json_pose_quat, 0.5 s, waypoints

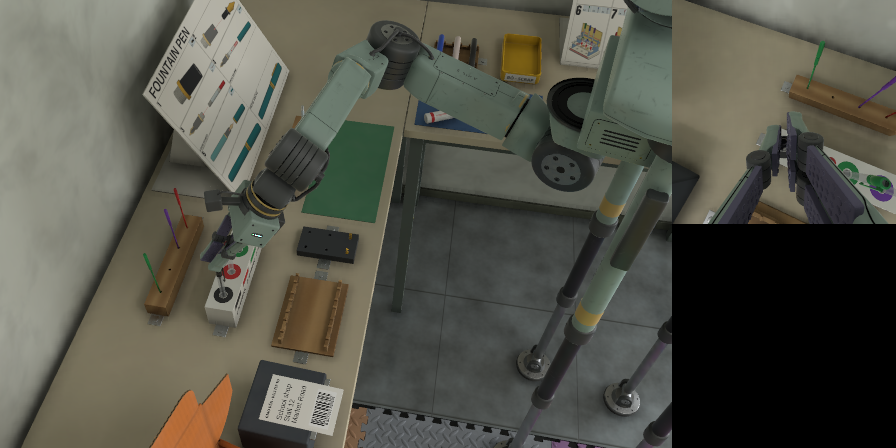R 708 411 940, 47 31 -82, 55 -83 0, 5. Camera 273 958 1865, 24 -58 -78, -93 -38 0
{"arm": {"position": [0.708, 0.411, 0.940], "rotation": [0.084, -0.914, -0.276, -0.285], "gripper": 0.005}}

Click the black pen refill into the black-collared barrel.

{"arm": {"position": [0.710, 0.411, 0.948], "rotation": [0.080, -0.916, -0.278, -0.280], "gripper": 0.000}}
